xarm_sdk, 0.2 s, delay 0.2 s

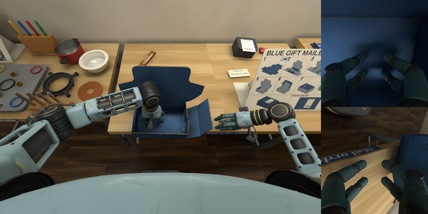R 355 -279 45, 13 67 -73, -6 75 66, 26, tips 19 -21 131, 19 21 131, -19 21 131, -19 -21 131. L 391 35 18, 0 0 -100, 4 100 0, 28, tips 19 23 132, 19 -22 132, -19 -22 131, -19 21 131. Base. Head 0 60. Camera 114 -2 633, 49 0 -87, -1 -100 0
right.set_servo_cartesian([355.2, -279.2, 44.6, 137.9, 8.1, 177.8])
right.set_gripper_position(196)
right.move_thumb(18.7, -21.4, 131.0)
right.move_index(18.6, 20.6, 131.2)
right.move_middle(-18.6, 20.8, 131.2)
right.move_ring(-18.6, -20.7, 131.1)
left.set_servo_cartesian([391.0, 34.6, 18.0, 179.9, -0.2, 177.8])
left.set_gripper_position(216)
left.move_thumb(18.7, 22.7, 131.6)
left.move_index(18.6, -21.8, 131.5)
left.move_middle(-18.6, -21.8, 131.3)
left.move_ring(-18.6, 21.1, 131.1)
base.move(0.0, 0.0, 0.0)
head.move(-0.5, 60.5)

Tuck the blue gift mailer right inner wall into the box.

right.set_servo_cartesian([359.0, -195.3, 63.3, 135.4, 6.9, 178.0])
right.set_gripper_position(200)
right.move_thumb(18.6, -21.6, 130.7)
right.move_index(18.6, 20.9, 131.3)
right.move_middle(-18.6, 21.2, 131.3)
right.move_ring(-18.6, -21.1, 131.2)
left.set_servo_cartesian([389.9, 35.5, 3.7, 180.1, -0.1, 177.7])
left.set_gripper_position(79)
left.move_thumb(17.7, 16.7, 130.6)
left.move_index(18.6, -20.8, 131.5)
left.move_middle(-18.6, -22.8, 132.1)
left.move_ring(-18.6, 20.7, 130.9)
base.move(0.0, -0.1, 0.0)
